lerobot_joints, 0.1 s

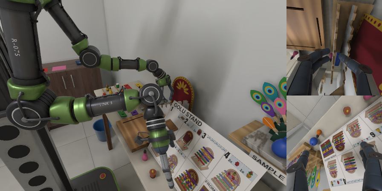R joints 21 -20 117 -43 -90 -71, 342 -412 207, 28 -20 -94, 57 82 0, 126, tips 0 -75 146, 12 74 147, -12 74 147. L joints -16 19 64 13 -38 -161, 628 -13 156, 0 -43 -90, 100 0 0, 22, tips 0 20 145, 12 -19 147, -12 -19 147. Torso joints 814. Base. Camera 108 -662 666, 40 76 -51, 88 -47 -1
{"right_j1.pos": 20.5, "right_j2.pos": -19.6, "right_j3.pos": 117.0, "right_j4.pos": -43.4, "right_j5.pos": -90.1, "right_j6.pos": -71.2, "right_grip.pos": 100, "right_thumb_x.pos": 0.0, "right_thumb_y.pos": -74.9, "right_thumb_z.pos": 145.6, "right_index_x.pos": 11.5, "right_index_y.pos": 73.7, "right_index_z.pos": 146.7, "right_middle_x.pos": -11.5, "right_middle_y.pos": 73.7, "right_middle_z.pos": 146.7, "left_j1.pos": -16.2, "left_j2.pos": 19.3, "left_j3.pos": 64.2, "left_j4.pos": 12.5, "left_j5.pos": -38.4, "left_j6.pos": -161.0, "left_grip.pos": 17, "left_thumb_x.pos": 0.0, "left_thumb_y.pos": 20.2, "left_thumb_z.pos": 145.3, "left_index_x.pos": 11.5, "left_index_y.pos": -18.7, "left_index_z.pos": 146.7, "left_middle_x.pos": -11.5, "left_middle_y.pos": -18.7, "left_middle_z.pos": 146.7, "t1.pos": 814.5, "forward.pos": 0.0, "left.pos": 0.0, "turn_left.pos": 0.0}

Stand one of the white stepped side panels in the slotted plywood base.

{"right_j1.pos": 20.6, "right_j2.pos": -19.5, "right_j3.pos": 117.0, "right_j4.pos": -43.4, "right_j5.pos": -90.1, "right_j6.pos": -71.2, "right_grip.pos": 100, "right_thumb_x.pos": 0.0, "right_thumb_y.pos": -74.8, "right_thumb_z.pos": 145.6, "right_index_x.pos": 11.5, "right_index_y.pos": 73.6, "right_index_z.pos": 146.7, "right_middle_x.pos": -11.5, "right_middle_y.pos": 73.6, "right_middle_z.pos": 146.8, "left_j1.pos": -17.3, "left_j2.pos": 20.1, "left_j3.pos": 61.3, "left_j4.pos": 11.2, "left_j5.pos": -36.3, "left_j6.pos": -159.8, "left_grip.pos": 18, "left_thumb_x.pos": 0.0, "left_thumb_y.pos": 20.4, "left_thumb_z.pos": 145.6, "left_index_x.pos": 11.5, "left_index_y.pos": -19.1, "left_index_z.pos": 146.9, "left_middle_x.pos": -11.5, "left_middle_y.pos": -19.1, "left_middle_z.pos": 146.9, "t1.pos": 814.4, "forward.pos": 0.0, "left.pos": -0.1, "turn_left.pos": 0.0}
